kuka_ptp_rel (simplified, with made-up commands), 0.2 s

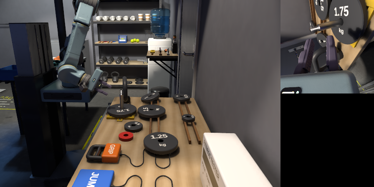R joints 47 42 -32 135 76 94 61, 335 -339 113, 87 1 -49, -47 -25 -85, 26. Torso joints 511. Base. Camera 563 -1302 424, -7 95 -31, 100 7 -1

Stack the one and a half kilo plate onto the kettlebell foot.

PTP_REL {A1 -8.82, A2 -2.94, A3 -6.03, A4 -3.01, A5 2.86, A6 -10.31, A7 9.64}
GRIP(62.9)
